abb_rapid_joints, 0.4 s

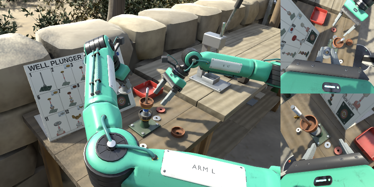R joints 81 7 -76 66 -94 65 -18, 720 128 115, 16 54 -83, 96 -28 0, 81. L joints 91 48 -78 72 112 -79 133, 733 296 216, 18 -54 -82, -94 -33 1, 23. Torso joints 580. Camera 87 671 654, 69 -48 -54, -54 -84 5
T_ROB_R: MoveAbsJ [81.0,7.5,-75.7,66.4,-93.5,65.3,-18.4], vmax, fine, tool0;
T_ROB_R: g_MoveTo 80.7;
T_ROB_L: MoveAbsJ [91.5,48.2,-78.2,72.3,112.3,-78.5,133.5], vmax, fine, tool0;
T_ROB_L: g_MoveTo 22.9;
Set_torso [580.3];

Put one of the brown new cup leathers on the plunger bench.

T_ROB_R: MoveAbsJ [84.5,3.0,-75.7,67.7,-94.1,67.0,-11.6], vmax, fine, tool0;
T_ROB_L: MoveAbsJ [83.0,48.6,-78.9,68.4,111.5,-72.7,124.9], vmax, fine, tool0;
T_ROB_L: g_MoveTo 11.4;
Set_torso [583.0];
